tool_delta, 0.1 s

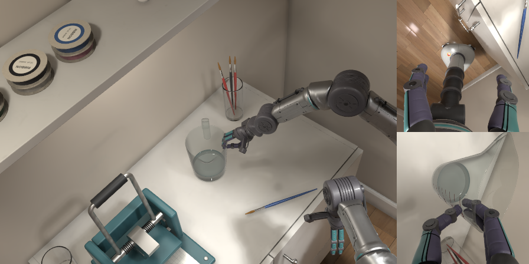R -32 1079 770, -66 75 9, -74 -67 9, 0, tips 0 -6 95, 8 4 96, -8 5 97. L 199 999 457, 0 100 0, -4 0 100, 83, tips 0 50 96, 8 -49 97, -8 -49 97. Camera 2005, -8 79 60, 99 10 0

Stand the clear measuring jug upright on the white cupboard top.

R501512488499500500500t500525480i500477484m500476484 L500500500
